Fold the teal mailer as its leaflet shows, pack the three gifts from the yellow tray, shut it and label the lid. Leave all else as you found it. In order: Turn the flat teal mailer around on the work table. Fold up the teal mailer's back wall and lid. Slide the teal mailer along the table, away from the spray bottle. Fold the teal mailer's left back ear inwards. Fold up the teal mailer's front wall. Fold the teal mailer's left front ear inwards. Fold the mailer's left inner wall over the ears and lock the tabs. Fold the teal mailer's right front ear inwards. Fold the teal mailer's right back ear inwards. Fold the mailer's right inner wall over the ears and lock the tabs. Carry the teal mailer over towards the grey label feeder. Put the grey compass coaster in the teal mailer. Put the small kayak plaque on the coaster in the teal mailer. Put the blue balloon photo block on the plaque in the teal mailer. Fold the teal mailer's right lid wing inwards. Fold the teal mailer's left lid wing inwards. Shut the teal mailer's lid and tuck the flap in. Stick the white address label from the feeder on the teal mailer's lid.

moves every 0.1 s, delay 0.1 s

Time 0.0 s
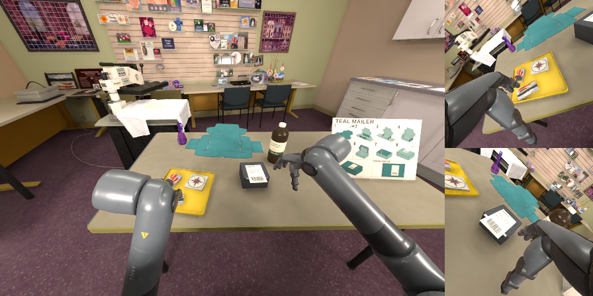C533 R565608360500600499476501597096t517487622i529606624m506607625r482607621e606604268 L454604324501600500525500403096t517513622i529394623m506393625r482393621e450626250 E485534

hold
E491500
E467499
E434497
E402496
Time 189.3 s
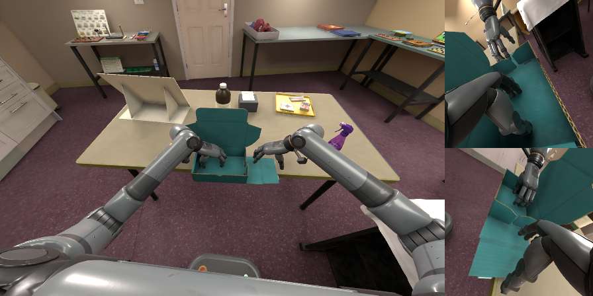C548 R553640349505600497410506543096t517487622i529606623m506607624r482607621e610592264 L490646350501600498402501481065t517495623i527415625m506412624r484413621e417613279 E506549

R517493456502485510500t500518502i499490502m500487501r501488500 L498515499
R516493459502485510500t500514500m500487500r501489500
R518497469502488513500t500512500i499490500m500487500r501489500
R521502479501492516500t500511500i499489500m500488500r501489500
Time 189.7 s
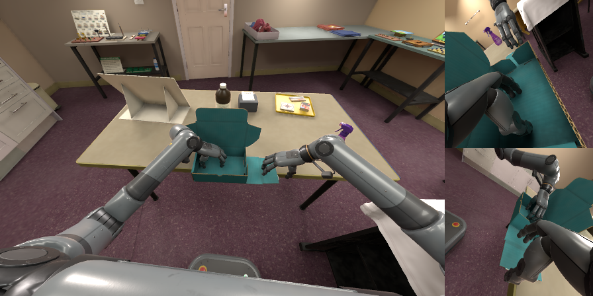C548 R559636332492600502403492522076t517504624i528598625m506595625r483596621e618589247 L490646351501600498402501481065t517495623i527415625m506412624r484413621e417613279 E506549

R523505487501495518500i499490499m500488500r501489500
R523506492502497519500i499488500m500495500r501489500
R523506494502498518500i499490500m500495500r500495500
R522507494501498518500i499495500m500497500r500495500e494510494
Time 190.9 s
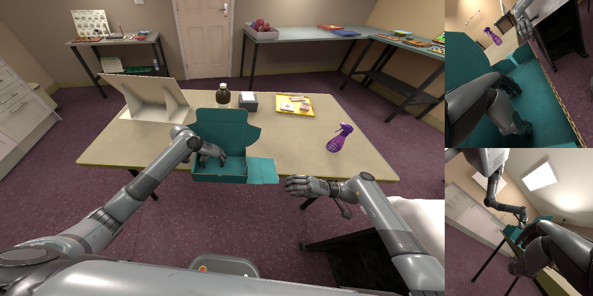C548 R574652321424562518439422513044t517517623i526577625m506577624r485578621e605608236 L490646351501600498402501481065t517495623i527415625m506412624r484413621e418613279 E506549

R482523509502507512500
R477516512502506509500
R478505513502503508500e487507511
R481495512500500509500
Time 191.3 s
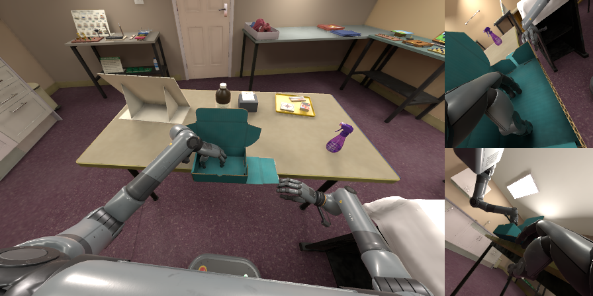C548 R566661324416545529457411515046t517516623i526578625m506578624r485578621e595615241 L490646350501600498402501481065t517495623i527415625m506413624r484413621e417613279 E506549

R488484509499499506500
R494475505
R497470504499499498500
R496470504498498496500
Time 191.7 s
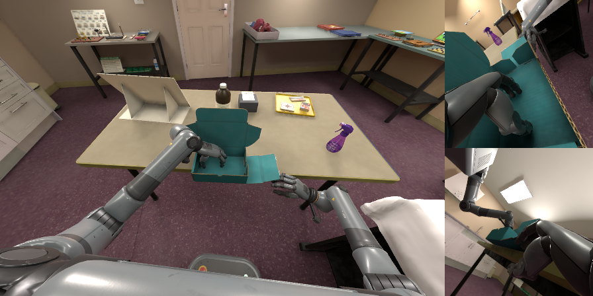C548 R560654327412537529466407515046t517516623i526578625m506578624r485578621e594616241 L490646350501600498402501481065t517495623i527415625m506413624r484413621e418613279 E506549

R493470504497496494500e516490489
R490471504497494493500e517488495
R488474506498491492500e515488507
R487477508498487491500m500502500
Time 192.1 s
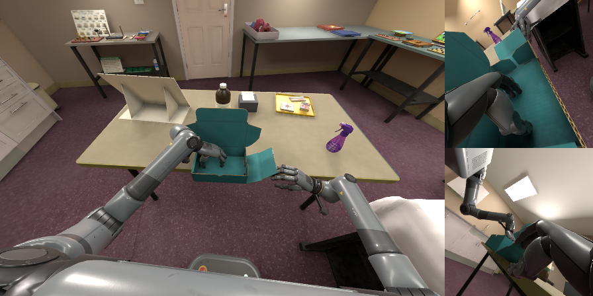C548 R557641328414546522457411516046t517516623i526578625m506577624r485578621e600612237 L490646351501600498402501481065t517495623i527415625m506413624r484413621e418613279 E506549

R486478509497485491500m500502501
R484480510498484491500
R480483511498485491500m500502501
R476485512499488491500
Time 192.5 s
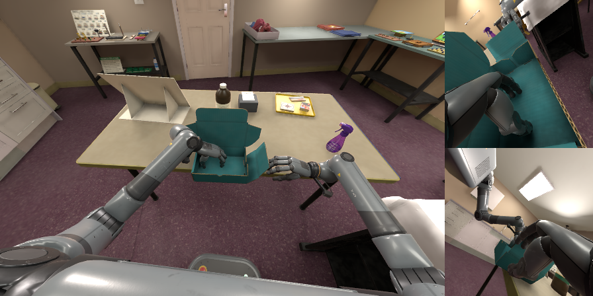C548 R551631330418558502443418507046t517516623i526578625m506578625r485578621e604607247 L490646351501600498402501481065t517495623i527415625m506413624r484413621e417613279 E506549

R474488514499491491500
R474491516499494492500
R475494519500498492500e496492523
R475497521501501491500m500501499
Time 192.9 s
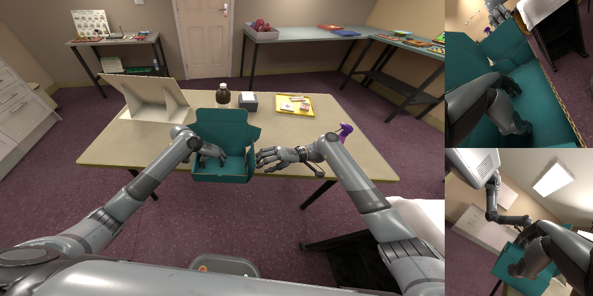C548 R541626335427568490432427499046t517516623i526578625m506579625r485578621e603603259 L490646351501600498402501481065t517495623i527415625m506413624r484413621e418613279 E506549

R477501522502503490500
R477505522503504490500
R479511520504506488500r500501500
R482515518505508486500m500502501
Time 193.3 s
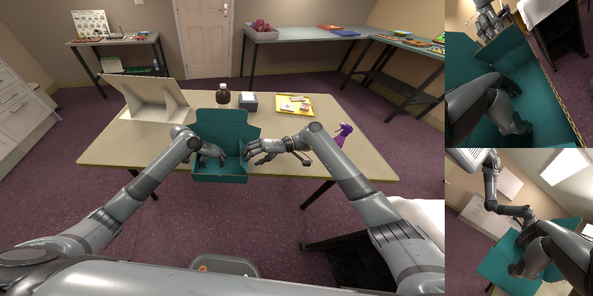C548 R531626344438578493422438499046t517516623i526578625m506578624r485577621e601601267 L490646351501600498402501481065t517495623i527415624m506413624r484413621e417613279 E506549

R488516515506509485500
R492516512506509486500
R496511507504505491500
R499505504
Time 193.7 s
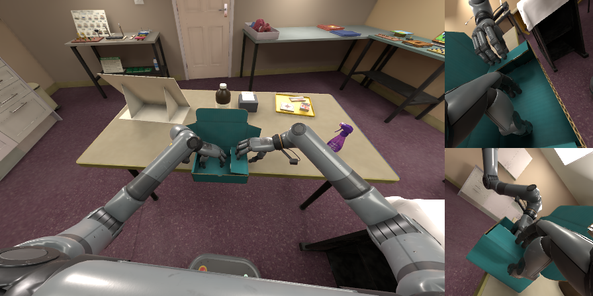C548 R526632351456589507411456505047t517516623i526579625m506580625r485578621e601599269 L490646351501600498402501481065t517495623i527415624m506413624r484413621e418613279 E506549

Ri500499500m500499500
hold
R500503502t500503500i500497500m500497500r500497500
R501506504501501500500t500505500i500495500m500495500r500495500
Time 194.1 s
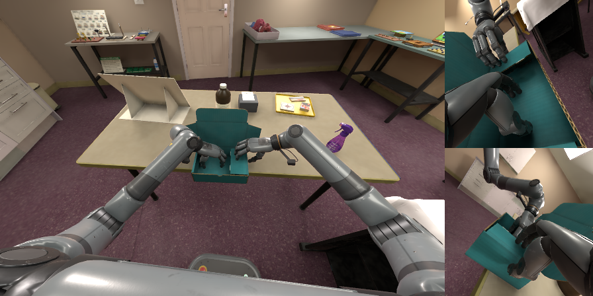C548 R526633351458591509409458505048t517516623i526579625m506580625r485578621e602599269 L490646351501600498402501481065t517495623i527415625m506413624r484413621e418613279 E506549

R504509506502502500500m500495500
R506507505502501499500t500504500i500501500m500501500r500495500
R507504503t500503500i500502500m500502500r500496500
R507503503500500498500t500503500
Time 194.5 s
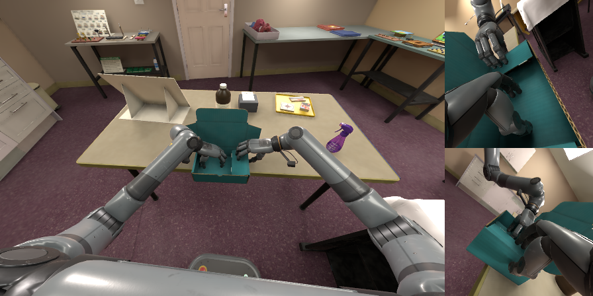C548 R527634352459590512410458505041t517520623i526577625m506577625r485573621e602600268 L490646351501600498402501481065t517495623i527415624m506412624r484413621e418613279 E506549

R506504503499500496500t500503499i500495499m500496499r500499500
R503508502499500493500t500504499i499493499
R501513502500500491500
R498514503504500491500
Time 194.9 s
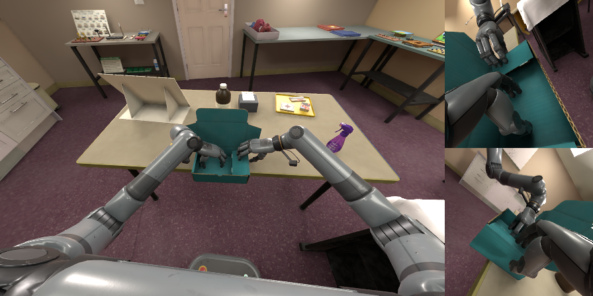C548 R529635352463592512407463505039t517524623i526579624m506579625r485572621e603599268 L490646351501600498402501481065t517495623i527415625m506412624r484413621e418613279 E506549

R496514504508499492500e503498501
R495513505510498493500t500501500i500496500m500498500
R495512505509499492500m500498500r500499500
R495511504506501488500t500502500i500496500m500498500r500499500
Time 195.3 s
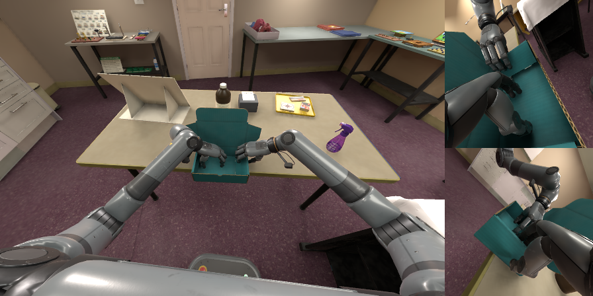C548 R528639353474594521404473501034t517525622i526576624m506576624r485571621e603597269 L490646351501600498402501481065t517495623i527415625m506412624r484413621e418613279 E506549

R496510503502503485500t500503500i500495500m500498500r500499500
R497510502500504484500t500505500i500495500m500498500r500498500
R497509502500504485500t500506499i500494500m500497500
R497506502500503490500t500507499i500494500m500497500
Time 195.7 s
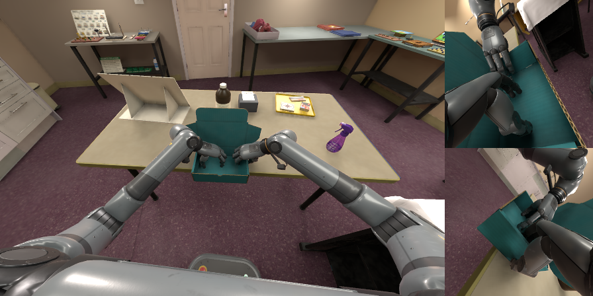C548 R527643354495596527400494503029t517527623i526573624m506573624r485570621e603596271 L490646351501600498402501481065t517495623i527415625m506412624r484413621e418613279 E506549

Rt501508498i500494499m500496500r500498500
Rt501510498i500494499m500496500
Rt501508498i500495499
Rt501509498r500498500
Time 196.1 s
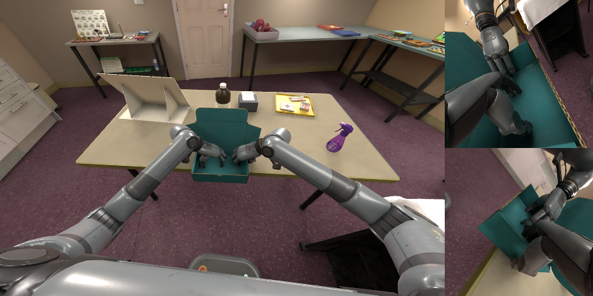C548 R526644354504596527400503506024t517529623i526569624m506569624r486568621e602595273 L490646351501600498402501481065t517495623i527415625m506413624r484413621e417613279 E506549

R500503502t502514496i499493498m500498499r500498499
Rt502515496i499492498r500497499
R501502502t502516496i499491498m500496499
Rt502517495i499490498
R501502501t502517495i499489498m500495499
Rt502518494i499488497
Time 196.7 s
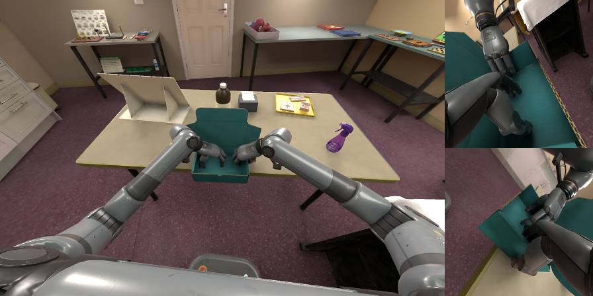C548 R527644354504596527400502506023t517530623i526570624m506568624r486565620e602595273 L490646351501600498402501481065t517495623i527415625m506413624r484413621e418613279 E506549

R501502502t503519494i499487497m500494498r500498500
Rt503520493i499486496
R501501502t503521493m500493498
Rt503522492i499485496r500497499
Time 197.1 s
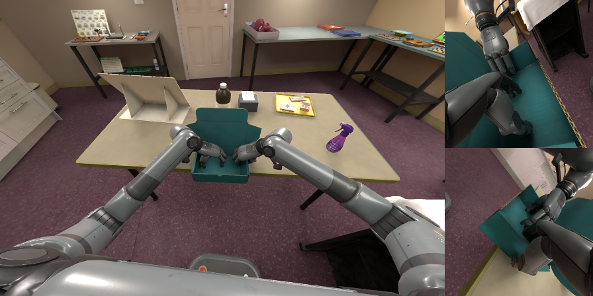C548 R527644354504596527400502506022t517531622i526570624m506568624r486565621e602595273 L490646351501600498402501481065t517495623i527415625m506412624r484413621e418613279 E506549

hold
Rt503524491i499484495m500492497r500496499
hold
hold
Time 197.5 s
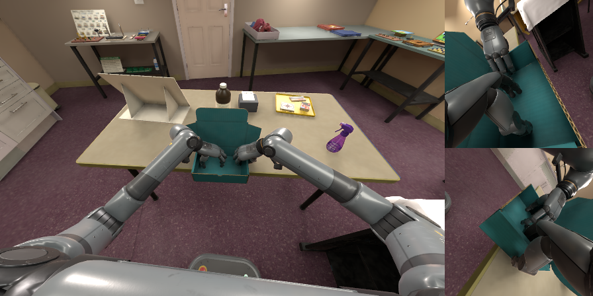C548 R527644354504596527400502506017t517533622i525567624m506566624r486564620e602595273 L490646350501600498402501481065t517495623i527415625m506413624r484413621e417613279 E506549

R499499501t504523491i499487496m500494498
R499498501i499488497r500497500
R498496502i499488497m500495499
R498495501i499488497m500495499r500497499
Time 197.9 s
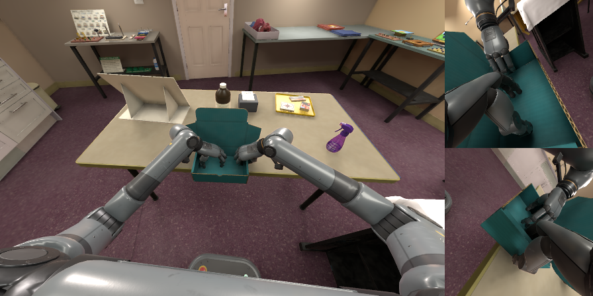C548 R528644354504596527400503506009t517537621i525563623m506563623r486562620e603595272 L490646350501600498402501481065t517496623i527415624m506413624r484413621e417613278 E506549

R498494501t503521492m500495499r500496499
R497493501i499489497m500495499
R497493502t503521492m500495499
Rt503522491i499489497m500495499r500497499
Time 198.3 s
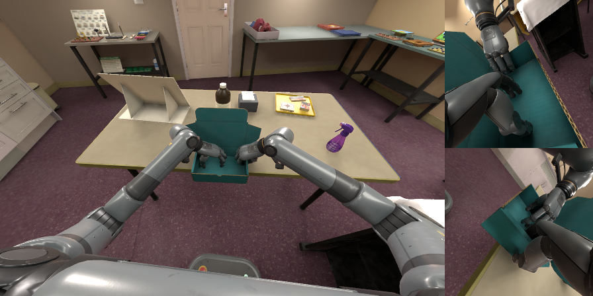C548 R528643354504596526400503506005t517539622i525560623m506560623r486560620e603595272 L490646350501600498402501482065t517496623i527415624m506413624r484413621e417613278 E506549

Ri499488496m500494498
Rt503523490m500493498
R497495502501500501500t503521491i499489496m500494498
R498495502507498503500t502516494i500492498m500496499
R499496502513497506500t502513495i500494498m500497499r500498500
R500496502515497507500t501511496i500495498m500498499r500499500
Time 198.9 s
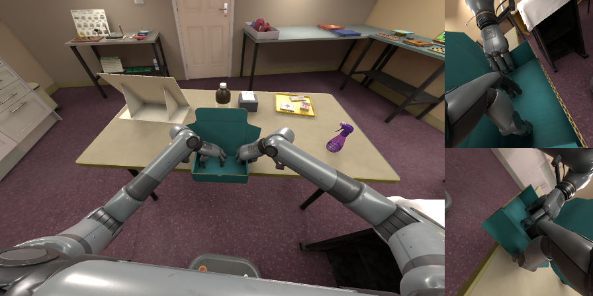C548 R529643354502595530400501505005t517539622i525559624m506560624r486559620e604595271 L490646350502600498402501481065t517496623i527415624m506413624r484413621e417613278 E506549

R501497502516497506500t501509497i500496499
R501499503516497506500t500508497i500497499m500498499
R501501504516497506500i500498499m500498499
R501504504516497504500t499507498i500498499
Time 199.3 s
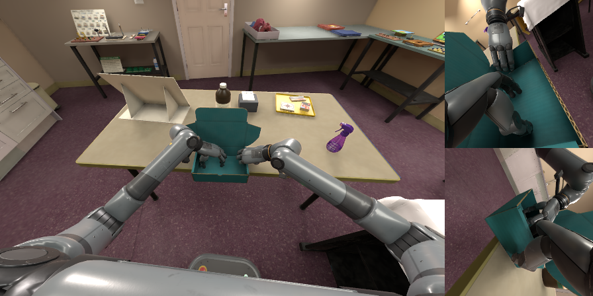C548 R529643355492586551400491499006t518538623i525560624m506560624r486560621e607598262 L490646351501600498402501481065t517495623i527415624m506413624r484413621e417613278 E506549

R502506505514497503500t499506498
R501509505510498502500
R501511504506499501500t498505499
R501514503i500498500m500499500
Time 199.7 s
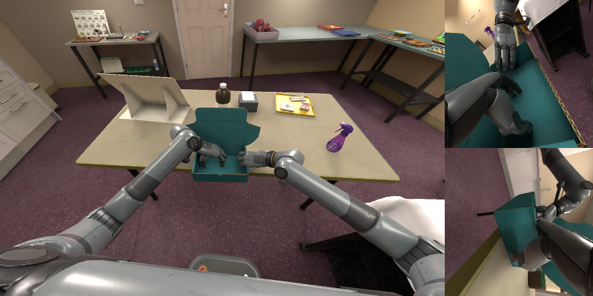C548 R529643356485573567401487492006t519538623i525560624m506560624r486561621e608600256 L490646351501600498402501481065t517495623i527414625m506413624r484413621e418613279 E506549

R502518503
R502521503t500506498i500497499m500499499r500499500
R502523503
R502523503
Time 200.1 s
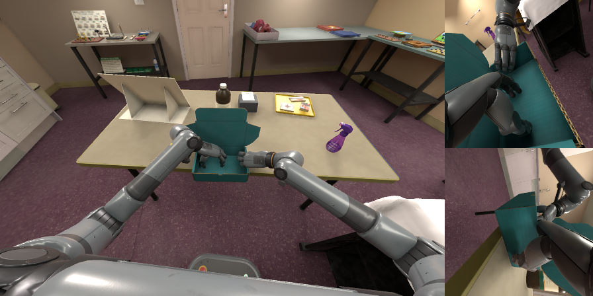C548 R529644357485572568401486493006t517537623i525559624m506560624r486560621e608600257 L490646351501600499402501481065t516495623i527413625m506413624r484413621e418613279 E506549

Rm500499500
hold
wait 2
R502519501500500497500t502513496i500494498m500497499r500498499 L499499500
R501516500499502494500t503522491i499489496m500494497r500497499 L499482500e500498503
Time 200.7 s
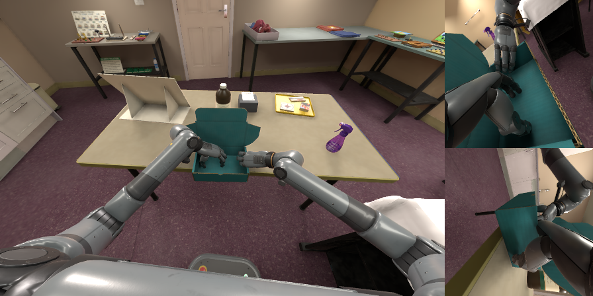C548 R529644357485573567401486493006t516537623i525559624m506560624r486560621e608600257 L490646351501600499402501481065t516494623i527413625m506413624r484413621e418613280 E506549

R500512499499503493500t504525489i499487495m500493497 L500467502t501500500
R499509497499504493500 L500462501
R498505496498504493500i499486495 L500462500
R499501496497504494500 L497464500500499500500
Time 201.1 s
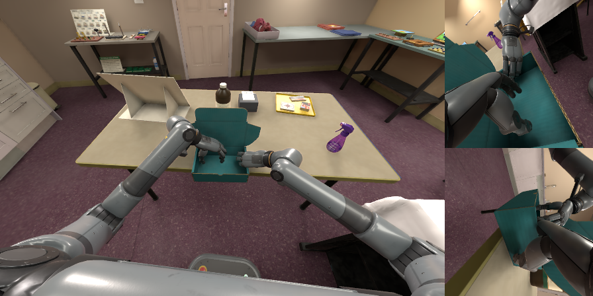C548 R529644356493575565400494497004t515539622i525559624m506560624r486560621e606602255 L490634349501600497402500481064t517493623i527413625m506413625r484413621e417611281 E506549

R502490496498503496500 L484472498500495500500
R506478496500503498500t504521491i499488495m500495498 L471479496500490500500
R510473495t503516494i499491497m500496499r500499500 L465484495501487500500
R514475494500503500500 L465485496501487500500
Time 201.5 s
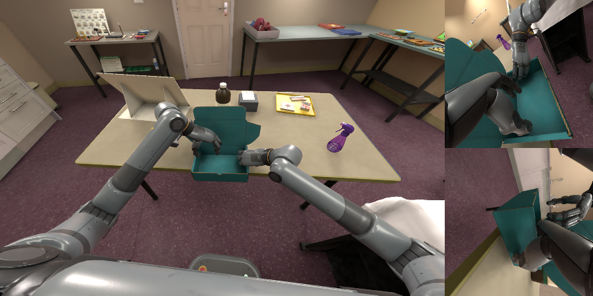C548 R530639354500577563400499502004t516539622i525559624m506559624r486560621e606602254 L483621349501600497404500474064t517493623i527413625m506413625r484413621e413609280 E506549

R517476494500503500500t503519492i499490496m500495498r500497499 L465485496501487501500e487500483
R518477494500503500500t503522491i499488495m500494497r500496499 L465484496501487501500e488500483
R518476494500503500500t504524489i499486494m500493496 L465484495501487501500e488499484
R516478494500503500500m500493497 L468486495500489501500
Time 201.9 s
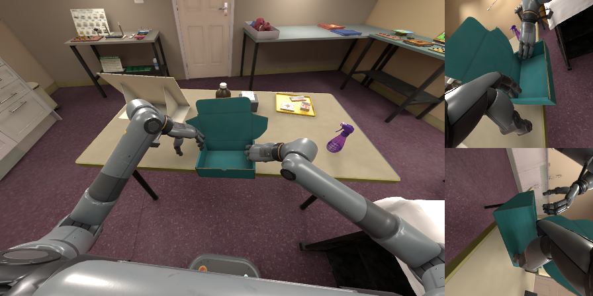C548 R537628351503577564400500506004t516539622i525559624m506560624r486561621e612596251 L467614347501600500411500454064t517493623i527413625m506413625r484413621e406609272 E506549

R510487496i499487495r500495498 L480492498500493500500
L494498500
R501500501
hold
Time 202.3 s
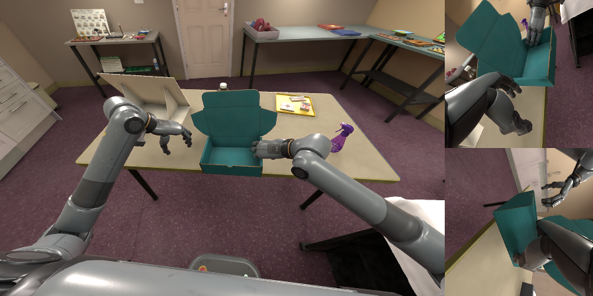C548 R542621349505577564400500508004t516539622i525559624m506560624r486560621e615593249 L458610346501600500417501445064t517493623i527413625m506413625r484413621e404609269 E506549

hold
B501500504
B503500509
B506500516
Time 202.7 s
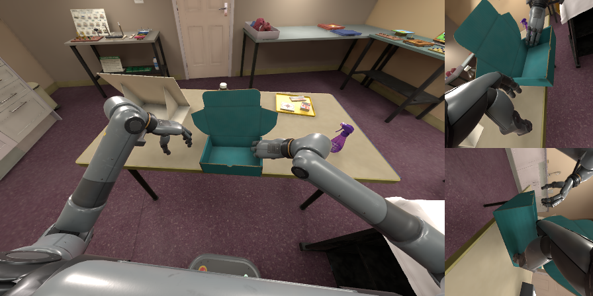C548 R542621350505577564400500508004t516539622i525559624m506560624r486560621e615593249 L459610346500600500417500445064t517493623i527413625m506413625r484413621e404609269 E506549

B509500522
R499501501 L499500500 B511500528
L499500500 B513500533
R499500500 B515500539
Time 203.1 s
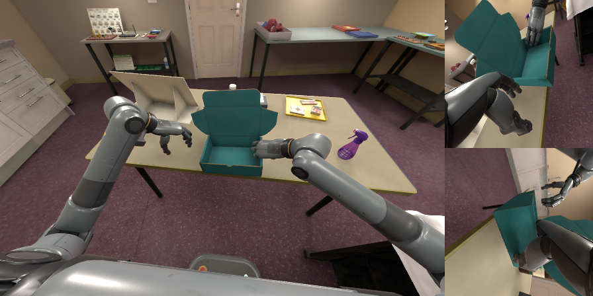C548 R542622350505577563400500508004t516539622i525559624m506560624r486560621e615593249 L458610346500600500417500445064t517493623i527413625m506413625r484413621e403609269 E506549

B517501544
R499500500 L499501500 B520501550
B522501553
B523501557
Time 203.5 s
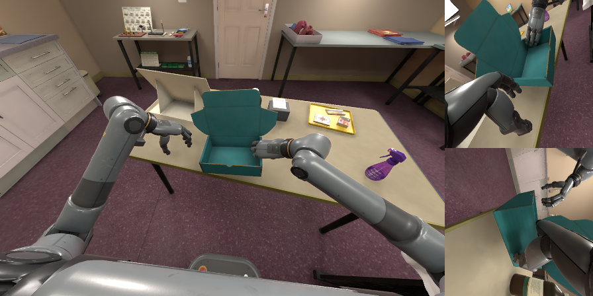C548 R541622350505577564400500508004t516539622i525559624m506560624r486560621e615593249 L458610346500600500417500445064t517493623i527413625m506413625r484413621e403609269 E506549

B524501562
R499499500500500501500 B526502568
R499500500 L499500500 B527502572
B528502574
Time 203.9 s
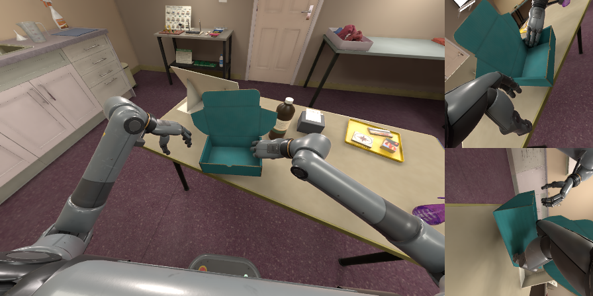C548 R541622350505577563400499508004t516539622i525559624m506560624r486560621e615593249 L458610346500600500417500445064t517493623i527413625m506413625r484413621e403609269 E506549

B530502575
B530502578
B531503581
R499499500 B531503583
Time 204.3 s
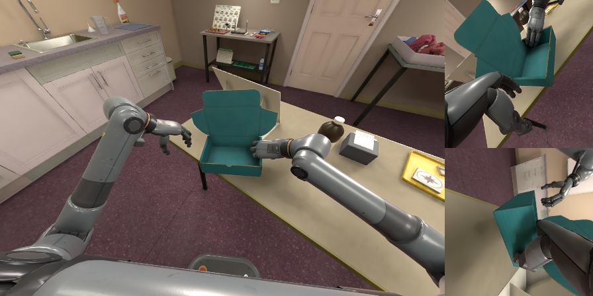C548 R541622350505577563400499508004t516539622i525559624m506560624r486560621e615593249 L458610346500600500417500445064t517493623i527413625m506413625r484413621e403609268 E506549

B531503582
B532503580
B532503581
B531503580
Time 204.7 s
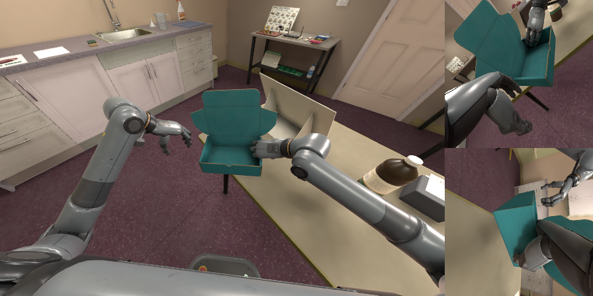C548 R541622350505577563400499508004t516539622i525559624m506560624r486560621e615593249 L458610346500600500417500445064t517493623i527413625m506413625r484413621e403609268 E506549

B530503580
B530503578
B529503575
B528503572
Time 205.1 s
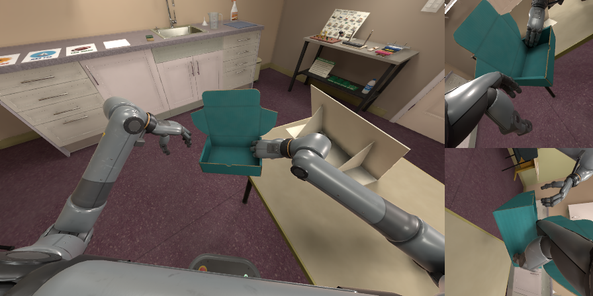C548 R541622350505577563400499508004t516539622i525559624m506560624r486560621e615593249 L458610346500600500417500445064t517493623i527413625m506413625r484413621e403609268 E506549

B527503569
B526502564
B524502559
B522502555
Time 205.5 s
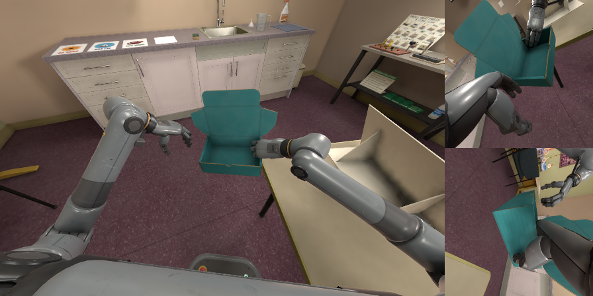C548 R541622350505577563400499508004t516539622i525559624m506560624r486560621e615593249 L458610346500600500417500445064t517493623i527413625m506413625r484413621e403609268 E506549

B520502552
B519502547
R500500499 B517502541
R501500499 L501500500 B514501535
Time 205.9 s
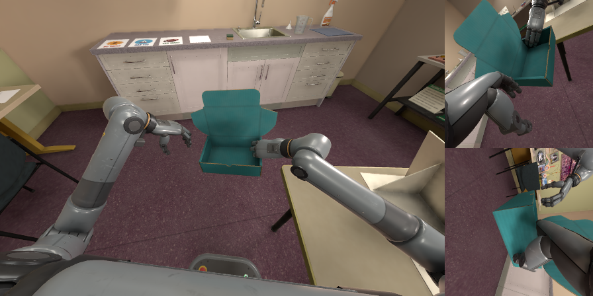C548 R541622350505577563400499508004t516539622i525559624m506560624r486560621e615593249 L458610346500600500417500445064t517493623i527413625m506413625r484413621e403609268 E506549

B512501529
B510501526
B507501521
B505501514
